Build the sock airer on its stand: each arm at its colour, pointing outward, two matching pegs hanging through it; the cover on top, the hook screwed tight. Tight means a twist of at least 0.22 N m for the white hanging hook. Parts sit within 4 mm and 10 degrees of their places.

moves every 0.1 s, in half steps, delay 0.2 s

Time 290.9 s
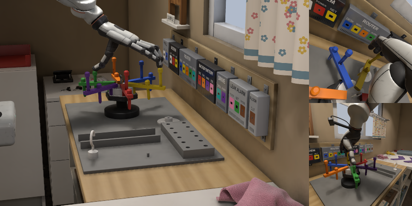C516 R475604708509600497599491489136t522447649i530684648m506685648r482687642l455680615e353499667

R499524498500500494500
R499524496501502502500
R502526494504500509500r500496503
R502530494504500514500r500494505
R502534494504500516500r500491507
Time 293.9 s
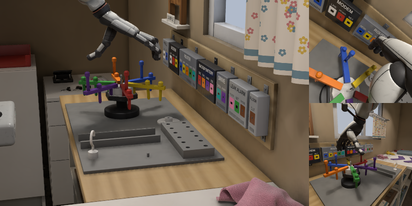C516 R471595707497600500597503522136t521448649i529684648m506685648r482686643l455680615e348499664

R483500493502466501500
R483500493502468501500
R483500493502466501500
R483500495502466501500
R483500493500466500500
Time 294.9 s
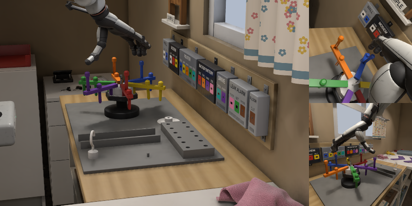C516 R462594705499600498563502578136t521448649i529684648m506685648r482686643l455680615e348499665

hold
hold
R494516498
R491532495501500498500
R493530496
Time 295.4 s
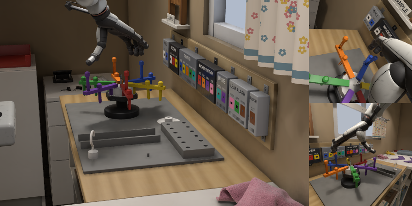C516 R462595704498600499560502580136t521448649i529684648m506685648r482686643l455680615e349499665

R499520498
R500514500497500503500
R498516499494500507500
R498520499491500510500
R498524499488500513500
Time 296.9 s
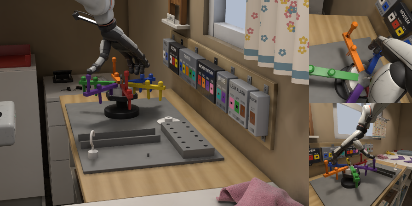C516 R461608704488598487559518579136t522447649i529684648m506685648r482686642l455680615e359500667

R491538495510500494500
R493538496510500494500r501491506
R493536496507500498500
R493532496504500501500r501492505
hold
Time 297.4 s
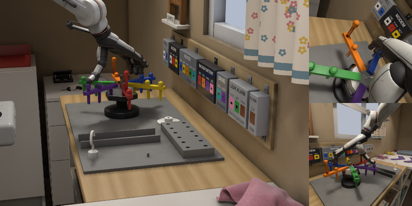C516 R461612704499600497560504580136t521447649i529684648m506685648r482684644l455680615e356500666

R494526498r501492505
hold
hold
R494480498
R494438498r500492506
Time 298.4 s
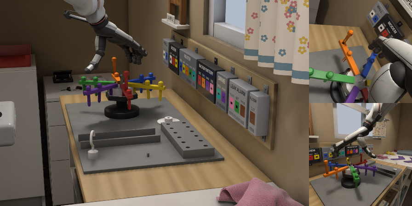C516 R461601704499600498560502580136t522447649i529684648m506685648r483680648l455680615e350499665

R503488503500472500500
R503492505499468502500
R503494505499466502500
R503496505500466500500
R503498505502466501500
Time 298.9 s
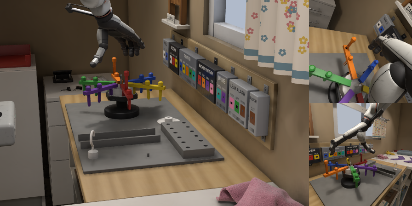C516 R461595705499600498538502592136t522447649i529684648m506685648r483686643l455680615e357500665

R503498505501464502500
R503498505499464502500
R503498505499466502500
R501498504499466502500
R501500504499466502500
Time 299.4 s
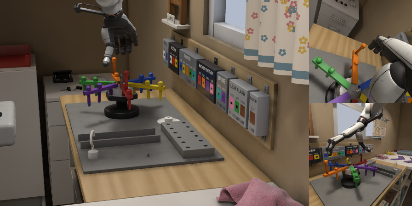C516 R462595706500600498509502600136t522447649i529684648m506685648r483686643l455680615e366501666

R503500505499466502500
R503500505499466502500
R501500504499468502500
R501500502500474500500
R501498502500482500500
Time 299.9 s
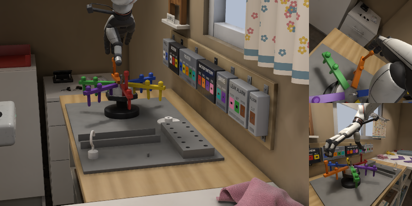C516 R463595708500600497475503597136t522447649i529684648m506685648r483686643l455680615e377504668

hold
R498500499498498501500
hold
R498498499500500500500
hold
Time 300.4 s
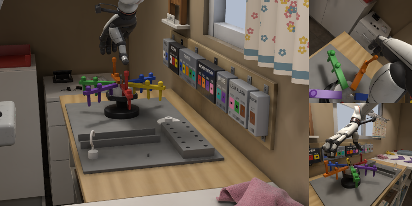C516 R463595709501600497461503592136t522447649i529684648m506685648r483686643l455680615e381506669

R499500498
R499510498504500501500
R499520496508500502500
R499522498
R499516498
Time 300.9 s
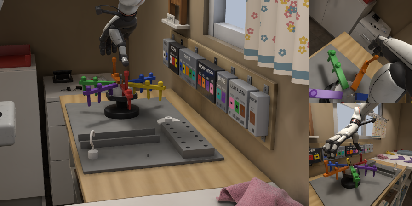C516 R463596709500600499461501592136t522447649i529684648m506685648r483686643l455680615e382506669

R498508499
R498504499t499500500
R497504503
R496502505
R496504505500498500500
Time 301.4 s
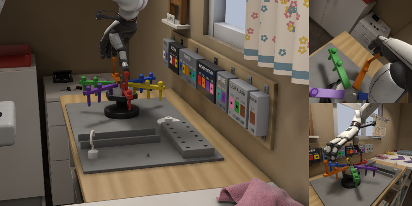C516 R464600708500600499461501592136t522447649i529684648m506685648r483686643l455680615e383506669

R498508501
R499510498504500501500
R499512496508500502500
R498518493513500504500
R498522493517500505500
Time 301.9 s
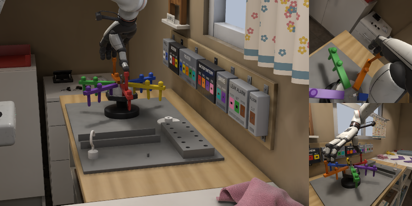C516 R463601709501600499461501592136t521447649i529684648m506685648r483686642l455680615e383506669

R498526493519498505500r499499501
R498526493521498506500
R497526495521500508500
R499526496519500507500
R498526499
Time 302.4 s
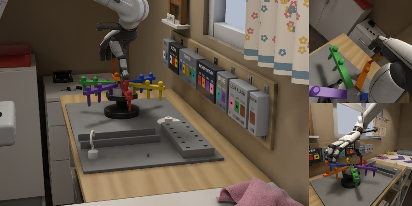C516 R463605708499599511460490591136t521447649i529684648m506685648r482686642l455680615e386508667

R496524501505500504500
R495524503498500501500r501498502
R497526503492500500500
R497528503488498499500r501495504
R495532503486498498500r500494505
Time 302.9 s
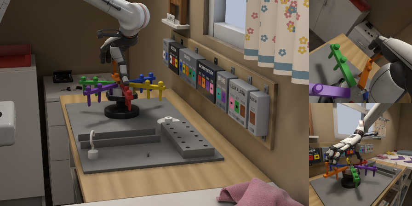C516 R463608709498599513461487591136t522447649i529684648m506685648r482689640l455680615e388509667

R496532501485500500500t499501501r500493505
R496532501485500500500r500492506
R498530499490498499500r500492506
R496528499494498500500r500491506
Rr500491506
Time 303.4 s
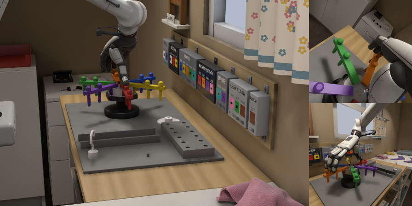C516 R463613708502600499461502592136t521447649i529684648m506685648r482689641l455680615e386508669

hold
Rr501491507
R497520497499500504500t498501501r501490507
Rr501490508
Rr500489508
R497512497
R497474497r500488508
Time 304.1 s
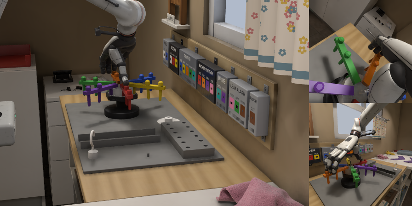C516 R463613709503600497461504592136t521447649i529684648m506685648r482688641l455680615e386508670

R499436498t499501501
R498432499r501497502
R498452499t501500500r500507496
R498468499r500509494
R501466498
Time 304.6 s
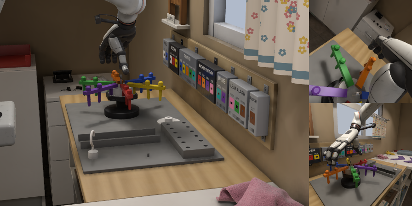C516 R463603708502600497460504592136t520448649i529684648m506685648r483677649l455680615e383506669

R498476499
hold
hold
hold
hold
hold
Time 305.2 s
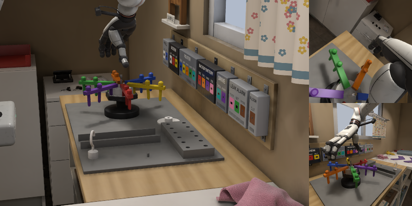C516 R463597708501600496460504592136t521448649i529684648m506685648r482686643l455680615e381506669

R501500498500510500500
R504502501500522500500
R506502502502530499500
R505504504502536499500
R505502504502538499500
R505502504501538498500
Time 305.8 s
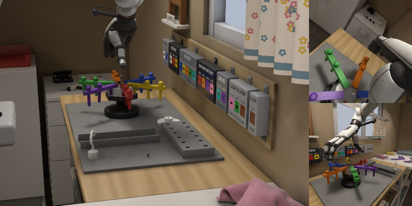C516 R464598709500600496473504596136t521448649i529684648m506685648r482686643l455680615e379505668

R506504502501538498500
R505504504501538496500
R505504504501538496500
R505504504501536498500
R508506502501538498500
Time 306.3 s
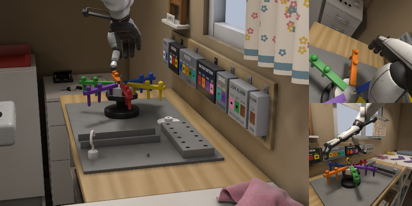C516 R466599710499600497510503599136t521448649i529684648m506685648r482686643l455680615e371502667

R507506504501538496500
R505510504501538496500
R505512504501536498500
R503516503501530498500
R501516502501522498500
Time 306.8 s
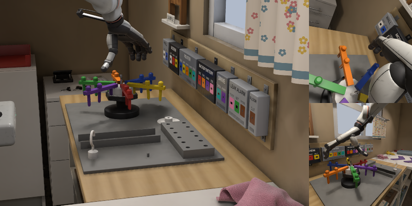C516 R469602711498600498548503588136t521448649i529684648m506685648r482686643l455680615e363501667

R500512500
R501504498501502498500
hold
R498498499
hold
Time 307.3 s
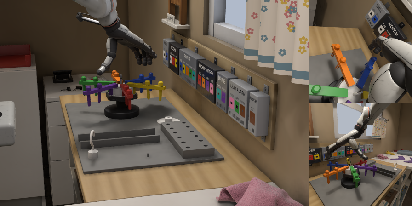C516 R469605712498600498559503581136t521448649i529684648m506685648r482686643l455680615e361500667

hold
hold
R498498499
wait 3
R498512499
R498524499
R501532498500502500500
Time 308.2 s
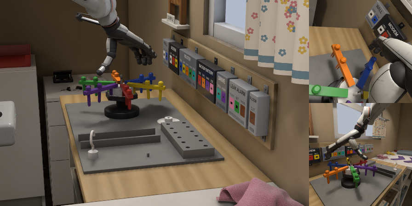C516 R469606712498600499559502581136t521448649i529684648m506685648r482686643l455680615e361500667

R501528498
R498524499
R498516499
R498512499
R498512499
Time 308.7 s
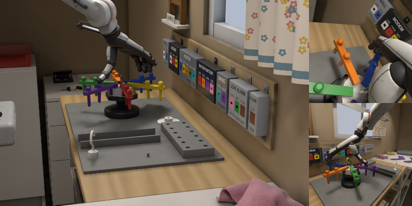C516 R469613712498600498560503580136t521447649i529684648m506685648r482686643l455680615e364501667

R498518499
R499524498502498501500
R497522497501498502500
R496522499r499497503
Rr499495504
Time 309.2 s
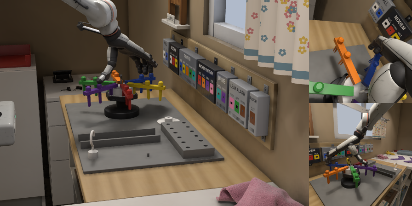C516 R470614712498600496560504580136t523447649i529684648m506685648r483689640l455680615e365501668

Rt498501501r499494505
R496512499r499493506
R496474499t497501501
R496436499r500492506
R499430498t499500500r500497503
R499448498r500502498
